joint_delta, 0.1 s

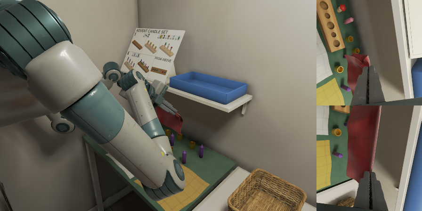R joints 27 19 -50 132 -8 -108 -35, 573 -116 328, 74 -9 -66, 66 -8 75, 2. L joints 17 4 -34 128 -9 -96 115, 592 54 325, 74 -9 -67, 66 -8 74, 2. Torso joints 915. Base. Camera -4 -648 705, 62 67 -41, 74 -68 0

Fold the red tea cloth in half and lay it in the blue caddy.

R517539516537501524485498 L519470465506428507518499 B500500500
